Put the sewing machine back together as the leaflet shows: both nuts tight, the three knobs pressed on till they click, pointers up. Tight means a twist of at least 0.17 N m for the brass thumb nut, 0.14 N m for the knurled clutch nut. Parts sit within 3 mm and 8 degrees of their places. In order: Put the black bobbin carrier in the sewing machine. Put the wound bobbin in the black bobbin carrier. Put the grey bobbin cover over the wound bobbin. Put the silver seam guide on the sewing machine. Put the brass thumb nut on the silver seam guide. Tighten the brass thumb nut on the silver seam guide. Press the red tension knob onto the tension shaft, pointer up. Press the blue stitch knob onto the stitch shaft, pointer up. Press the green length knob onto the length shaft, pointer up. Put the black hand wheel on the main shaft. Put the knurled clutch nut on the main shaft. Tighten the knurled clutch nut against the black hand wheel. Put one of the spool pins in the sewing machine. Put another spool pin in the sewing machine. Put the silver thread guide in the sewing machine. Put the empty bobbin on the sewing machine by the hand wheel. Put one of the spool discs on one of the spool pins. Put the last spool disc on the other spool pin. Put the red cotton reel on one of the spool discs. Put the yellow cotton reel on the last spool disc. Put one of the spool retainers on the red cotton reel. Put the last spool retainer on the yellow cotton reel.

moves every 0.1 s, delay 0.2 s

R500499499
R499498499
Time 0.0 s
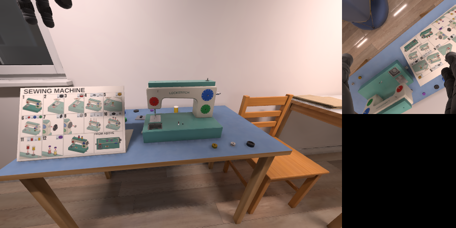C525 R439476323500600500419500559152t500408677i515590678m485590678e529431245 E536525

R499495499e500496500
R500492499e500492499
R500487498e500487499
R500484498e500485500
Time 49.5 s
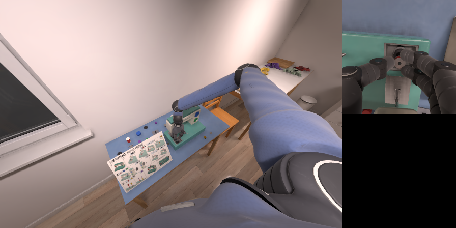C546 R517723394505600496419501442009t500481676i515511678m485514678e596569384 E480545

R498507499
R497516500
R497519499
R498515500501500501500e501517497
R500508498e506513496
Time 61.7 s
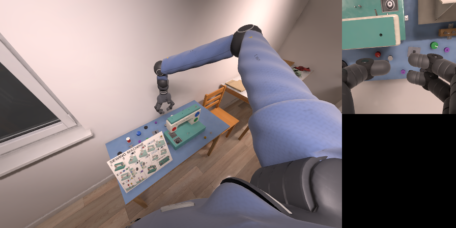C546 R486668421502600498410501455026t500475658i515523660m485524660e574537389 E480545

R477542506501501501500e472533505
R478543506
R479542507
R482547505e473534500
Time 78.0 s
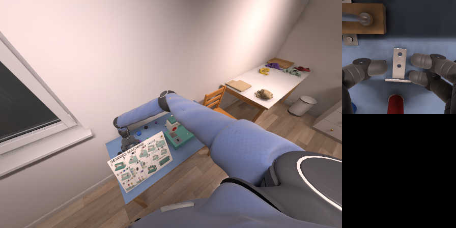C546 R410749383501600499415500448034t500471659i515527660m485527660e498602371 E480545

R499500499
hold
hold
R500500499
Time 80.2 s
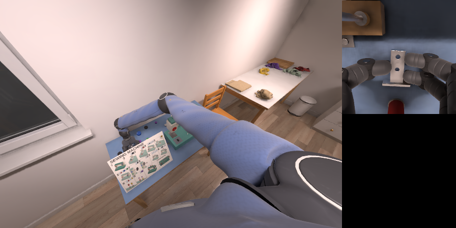C546 R410751383501600500415500448017t500478658i515517660m485517660e498603371 E480545

R499496499t500502500
R500495499t500503500m500498500e497496500
R500493499t500503499i500498499
R500491499t500504498i500497499m500497499
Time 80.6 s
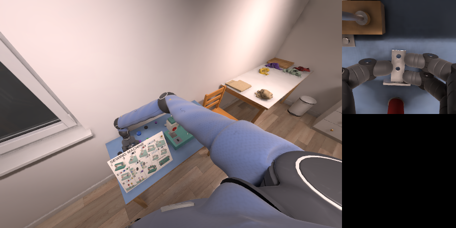C546 R410750383501600500415500448015t500479658i515517659m485517659e498601372 E480545

R500490499i500496499m500496499
R500489499t500505498
R500489499i500495498m500495498
R500493499t500506497
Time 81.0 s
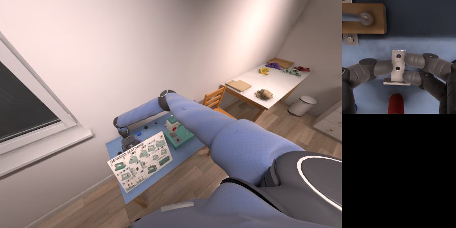C546 R410746383500600500415500448015t500479659i515517660m485517660e498599373 E480545

Rt500507497i500494498m500494498
hold
hold
R500487499
R501474499
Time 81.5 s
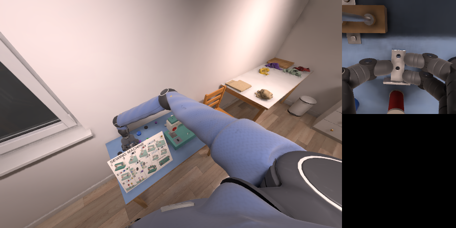C546 R410744383500600500415500448014t500479659i515516660m485516661e499598373 E480545

R504460499
R507450498500498500500e514467515
R514441498500496500500e519459518
R521437497500495499500e525458518
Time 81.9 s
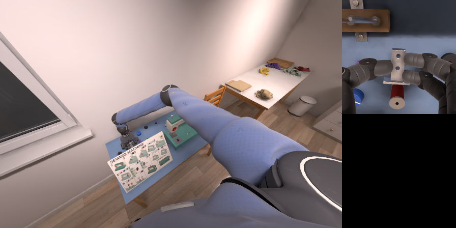C546 R411732383500600500415500447014t500479659i515516660m485516661e505588379 E480545

R529438498499493499500e532459518
R535441498499491499500e538458517
R542446498499488499500e543459515
R548450497499486499500e546461512
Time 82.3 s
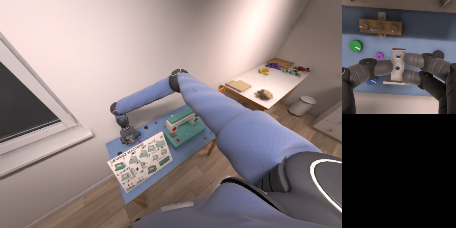C546 R421706382500600501420500440014t500479659i515516660m485516661e519569387 E480545

R553455498499484499500e552463510
R556460499498483499500
R560467499498481499500e559471504
R561469501499479499500e561469501
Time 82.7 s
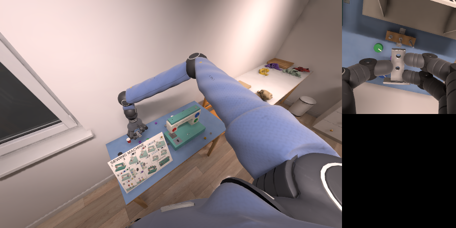C546 R442686382499600501435500424014t500479659i515516660m485516661e542553392 E480545

R564477499499477499500e561475497
R565481499499475499500e563480494
R568488497499472500500e566486490
R568495495499470500500e566490487
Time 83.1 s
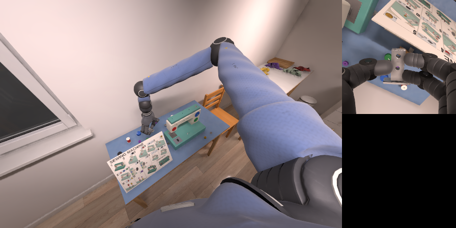C546 R469674382499600500463500407014t500479660i515516660m485516661e569540391 E480545

R567506494499470500500e565498485
R565514494500470500500e562505483
R562524496500472499500e557513483
R558532499500476499500e550517483
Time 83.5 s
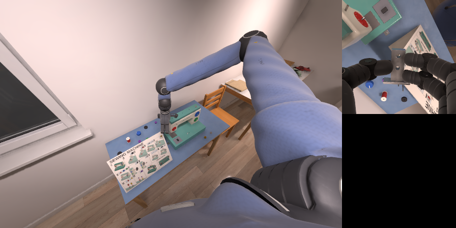C546 R497674380498600499506499400014t500479660i515516660m485516661e597538384 E480545

R555537503500481500500e546518482
R552540507500484500500e541522482
R548544512500486500500e534524484
R543546517501488500500e526522487
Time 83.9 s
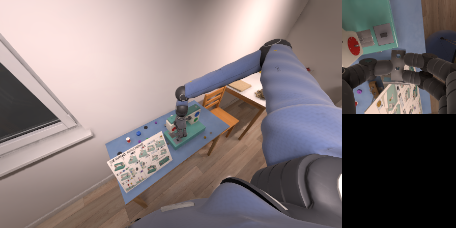C546 R522689381498600499539499408014t500479660i515516660m485516661e616546377 E480545

R533547525501491500500e513523494
R522547531501492500500
R507541534501494500500e496536501
R495532533e495543500
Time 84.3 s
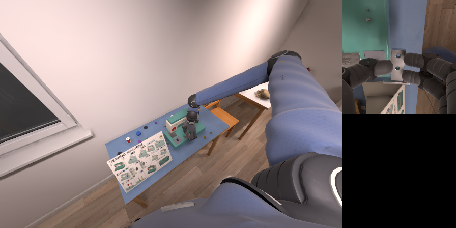C546 R539710390499600498553499416014t500479660i515516660m485516661e620556375 E480545

R489522526501499500500e492531502
R488512518
R492504509
R496499502
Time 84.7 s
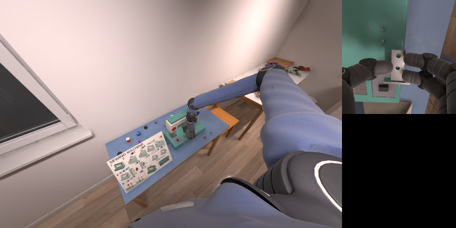C546 R538723403499600498558499418014t500479660i515516660m485516661e616569376 E480545

hold
hold
hold
hold
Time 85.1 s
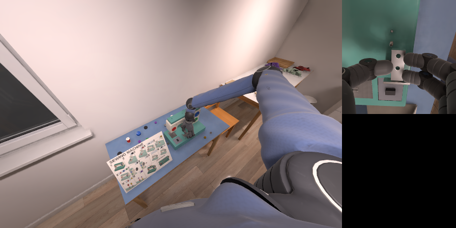C546 R537724405499600498557499418014t500479660i515516660m485516661e616569376 E480545

hold
R498498499
hold
hold
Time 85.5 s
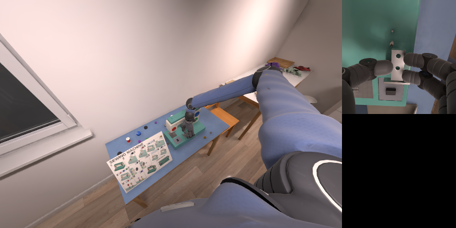C546 R536724405499600499557500418014t500479660i515516660m485516661e616569376 E480545

hold
R505501506501500502500
R511503514501500503500
R514504516501501503500
R511503514502501502500
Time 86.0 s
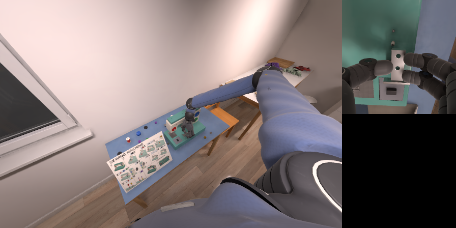C546 R538725407497600499557501418014t500479660i515516660m485516661e618569375 E480545

R506502507t500507496i500495498m500494496
R501500502
R499499499
R499499498
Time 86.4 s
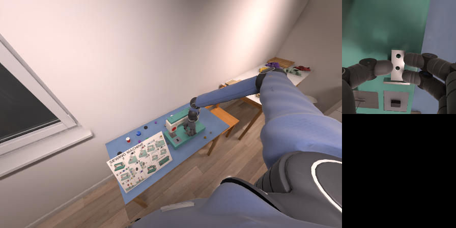C546 R542727412495600501557504418014t500479660i515516660m485516661e619570374 E480545

R500501498
R500501499
R499501499499500500500
R499501499
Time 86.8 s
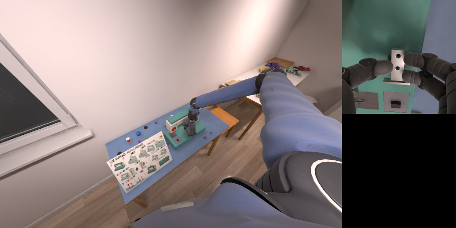C546 R542727412495600501557504418014t500479660i515516660m485516660e620571374 E480545

hold
hold
hold
hold
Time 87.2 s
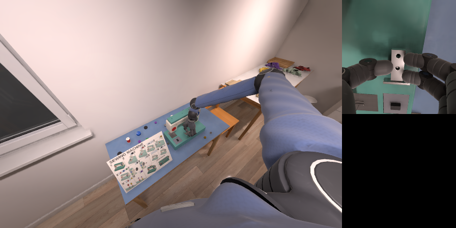C546 R542728412495600500557503418014t500479660i515516660m485516660e619571374 E480545

hold
R500498499
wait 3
R500502498
R500506498499500499500
R500508499
R499507499
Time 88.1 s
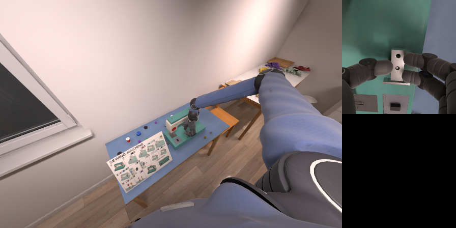C546 R542730412495600499557502418014t500479660i515516660m485516660e618572375 E480545

R499503498
hold
hold
Rt500506497i500497499m500496498
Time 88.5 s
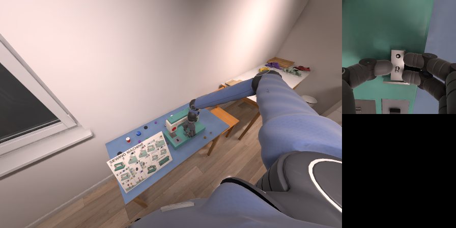C546 R542732412496600499557502418014t500479660i515516660m485516660e617573375 E480545

Rt500502499i500499499m500499499
R500498499t500499500i500501500m500501500
R500497499t500498500i500502500m500502500
R500492499t500496500i500504500m500504500
R500486498t500494500i500508500m500507500
R502484494t500493499i500510500m500510500e504492499
R505484490t500496499
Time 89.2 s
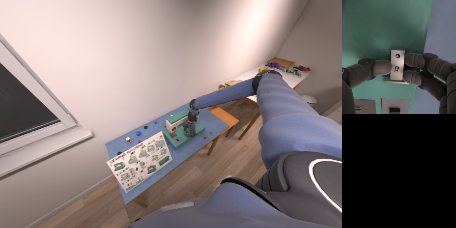C546 R542730412496600499557502418020t500476660i515518660m485518660e618572374 E480545

R507485488
R508487488
R505491492
hold
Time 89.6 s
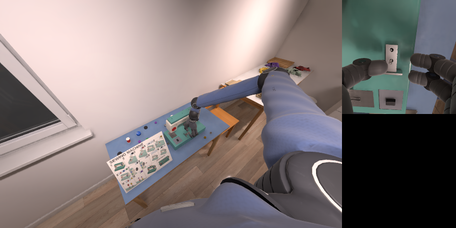C546 R545724408496600499557502418034t500471659i515527660m485527660e624568372 E480545

hold
hold
R504490493t500499500i500501500m500501500
R511480486500501500500
